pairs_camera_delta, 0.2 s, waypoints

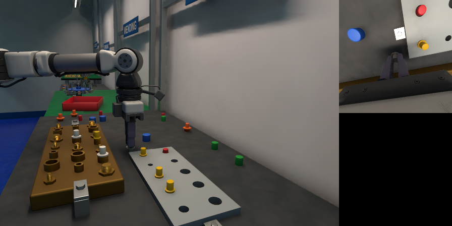R -112 81 631, -2 98 22, 40 21 -89, 12. Base. Camera 256, 3 -97 -23

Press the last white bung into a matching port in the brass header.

position x=+0 y=-9 z=-2 rotation rx=-0.1 ry=+0.0 rz=-0.1 grip=-12 | base forward=+0 left=+0 turn_left=+0.0
